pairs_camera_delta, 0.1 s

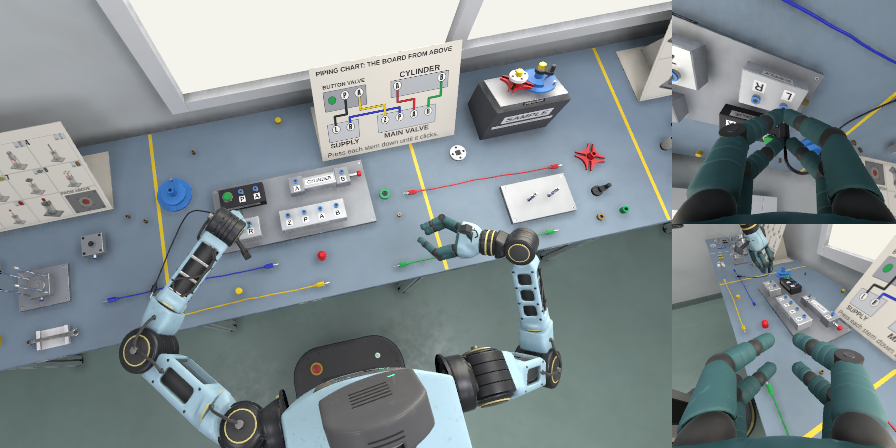R 224 30 1129, -86 -9 50, 25 -93 27, 17, tips 19 -17 131, 19 17 131, -19 17 131, -19 -17 131. L -280 8 1222, -17 0 98, -84 52 -15, 0, tips 19 5 131, 19 -6 131, -19 -7 132, -19 10 132. Base. Camera 1302, 0 -28 -96

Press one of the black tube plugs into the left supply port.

R: position x=+0 y=+0 z=+0 rotation rx=-0.1 ry=+0.0 rz=+0.0 grip=+1 thumb thumb_x=+0 thumb_y=+0 thumb_z=+0 index index_x=+0 index_y=+0 index_z=+0 middle middle_x=+0 middle_y=+0 middle_z=+0 ring ring_x=+0 ring_y=+0 ring_z=+0 | L: position x=+0 y=+0 z=+0 grip=+1 thumb thumb_x=+0 thumb_y=-9 thumb_z=-4 index index_x=+0 index_y=+14 index_z=-6 middle middle_x=+0 middle_y=+14 middle_z=-7 ring ring_x=+0 ring_y=-16 ring_z=-7 | base forward=+0 left=+0 turn_left=+0.0
